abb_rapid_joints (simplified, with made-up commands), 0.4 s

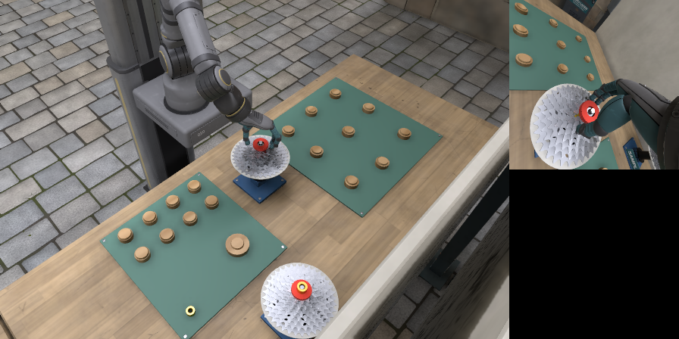R joints 16 0 -6 121 44 49 -89, 426 -38 159, -1 0 -100, 76 65 -1, 50, tips 13 8 105, 20 70 106, 5 71 105. Torso joints 502. Base. Camera 915 -550 892, -45 46 -77, 70 71 1
MoveAbsJ [16.0,0.0,-5.5,121.2,44.3,49.2,-89.0], v10, fine, tool0;
g_MoveTo 49.9;
Set_thumb [12.7,8.0,104.7];
Set_index [20.2,70.5,105.7];
Set_middle [5.0,70.6,105.4];
Set_torso [502.2];
Set_base [0.0,0.0,0.0];

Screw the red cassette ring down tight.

MoveAbsJ [17.0,21.8,-2.9,93.3,32.3,86.7,-128.9], v300, fine, tool0;
g_MoveTo 49.5;
Set_thumb [12.6,8.4,104.7];
Set_index [20.1,71.2,105.7];
Set_middle [5.0,70.4,105.4];
Set_base [0.1,0.2,0.0];
